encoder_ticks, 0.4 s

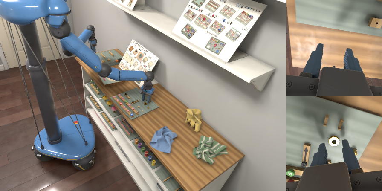R joints 10 36 52 0 -88 -55, 628 -314 849, -1 0 -100, 71 -71 0, 33. L joints 45 1 113 1 -110 -31, 336 473 904, 6 4 -100, 25 -97 -3, 44. Torso joints 730. Base. Camera 117 -1449 1862, 31 73 -61, 94 -32 10
2164,2454,2643,2047,1043,1420,33,2565,2056,3338,2056,798,1700,44,730,0,0,2048

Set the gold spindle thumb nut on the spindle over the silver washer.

2162,2455,2611,2047,1081,1427,33,2566,2056,3337,2056,798,1700,44,730,0,0,2048
